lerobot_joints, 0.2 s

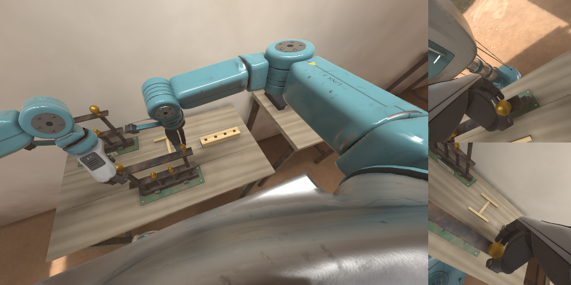R joints 87 13 -95 103 71 -91 99, 378 -4 301, -41 1 -91, 90 -16 -41, 40, tips 15 18 125, 21 73 126, 4 73 125. L joints 85 49 -92 116 95 -84 -101, 373 205 302, 41 5 -91, 88 24 41, 40, tips 15 -18 125, 21 -73 126, 4 -73 125. Torso joints 424. Base. Head -21 57. Camera 100 -25 727, 51 -19 -84, -35 -94 0
{"right_j1.pos": 86.8, "right_j2.pos": 13.1, "right_j3.pos": -94.9, "right_j4.pos": 103.2, "right_j5.pos": 70.6, "right_j6.pos": -90.7, "right_j7.pos": 99.3, "right_grip.pos": 42, "right_thumb_x.pos": 14.6, "right_thumb_y.pos": 18.1, "right_thumb_z.pos": 124.7, "right_index_x.pos": 21.4, "right_index_y.pos": 72.8, "right_index_z.pos": 125.9, "right_middle_x.pos": 3.9, "right_middle_y.pos": 73.5, "right_middle_z.pos": 125.4, "left_j1.pos": 84.6, "left_j2.pos": 49.3, "left_j3.pos": -91.8, "left_j4.pos": 115.9, "left_j5.pos": 94.8, "left_j6.pos": -84.1, "left_j7.pos": -100.7, "left_grip.pos": 42, "left_thumb_x.pos": 14.9, "left_thumb_y.pos": -17.9, "left_thumb_z.pos": 124.7, "left_index_x.pos": 21.5, "left_index_y.pos": -73.1, "left_index_z.pos": 126.0, "left_middle_x.pos": 4.0, "left_middle_y.pos": -73.3, "left_middle_z.pos": 125.4, "t1.pos": 423.7, "forward.pos": 0.0, "left.pos": 0.0, "turn_left.pos": 0.0, "pan.pos": -20.6, "tilt.pos": 57.2}

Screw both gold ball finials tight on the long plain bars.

{"right_j1.pos": 88.0, "right_j2.pos": 14.4, "right_j3.pos": -96.3, "right_j4.pos": 104.3, "right_j5.pos": 70.1, "right_j6.pos": -82.6, "right_j7.pos": 71.2, "right_grip.pos": 43, "right_thumb_x.pos": 15.0, "right_thumb_y.pos": 18.5, "right_thumb_z.pos": 124.7, "right_index_x.pos": 21.4, "right_index_y.pos": 74.7, "right_index_z.pos": 125.9, "right_middle_x.pos": 3.9, "right_middle_y.pos": 74.2, "right_middle_z.pos": 125.3, "left_j1.pos": 83.9, "left_j2.pos": 50.6, "left_j3.pos": -91.0, "left_j4.pos": 116.8, "left_j5.pos": 92.4, "left_j6.pos": -78.1, "left_j7.pos": -72.5, "left_grip.pos": 43, "left_thumb_x.pos": 15.2, "left_thumb_y.pos": -18.3, "left_thumb_z.pos": 124.7, "left_index_x.pos": 21.5, "left_index_y.pos": -75.2, "left_index_z.pos": 125.9, "left_middle_x.pos": 4.1, "left_middle_y.pos": -74.2, "left_middle_z.pos": 125.4, "t1.pos": 424.0, "forward.pos": -0.1, "left.pos": 0.2, "turn_left.pos": 0.0, "pan.pos": -20.5, "tilt.pos": 57.2}
